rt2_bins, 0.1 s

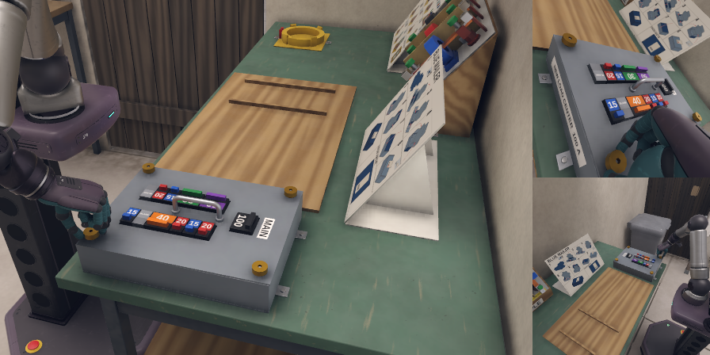R 365 -345 90, 1 0 -100, 77 64 1, 13, tips 18 28 124, 15 66 125, 6 45 69, -10 42 62, -22 41 55. Base. Camera 844 -919 672, -21 80 -56, 96 26 1

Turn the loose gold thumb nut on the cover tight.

0 128 128 128 128 128 128 211 124 128 128 132 128 128 128 128 128 128 128 128 128 128 128 128 128 128
